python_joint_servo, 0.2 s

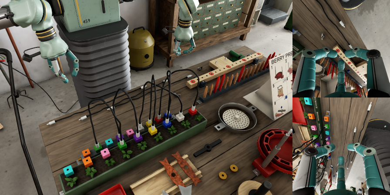R joints 99 58 -80 130 -121 110 60, 414 -225 302, 22 10 -97, -90 41 -16, 37, tips 0 -27 146, 23 13 147, -23 13 147. L joints 100 68 -101 125 -121 105 -165, 384 342 202, 0 -1 -100, -99 13 0, 22, tips 0 19 132, 16 -10 132, -16 -9 132. Torso joints 370. Base. Camera 1108 -283 802, -62 36 -70, 50 86 0
right.servo_j([1.728, 1.020, -1.399, 2.268, -2.111, 1.925, 1.056])
right.gripper.move(0.037)
right.move_thumb(0.000, -0.027, 0.146)
right.move_index(0.023, 0.013, 0.147)
right.move_middle(-0.023, 0.013, 0.147)
left.servo_j([1.748, 1.194, -1.757, 2.177, -2.111, 1.834, -2.872])
left.gripper.move(0.022)
left.move_thumb(0.000, 0.019, 0.132)
left.move_index(0.016, -0.010, 0.132)
left.move_middle(-0.016, -0.009, 0.132)
torso.move(0.370)
base.move(0.000, 0.000, 0.000)

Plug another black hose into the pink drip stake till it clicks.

right.servo_j([1.726, 1.027, -1.398, 2.268, -2.108, 1.922, 1.052])
right.move_index(0.023, 0.013, 0.146)
right.move_middle(-0.023, 0.013, 0.146)
left.servo_j([1.750, 1.190, -1.756, 2.179, -2.113, 1.837, -2.867])
left.move_index(0.017, -0.010, 0.132)
base.move(0.000, -0.045, 0.001)
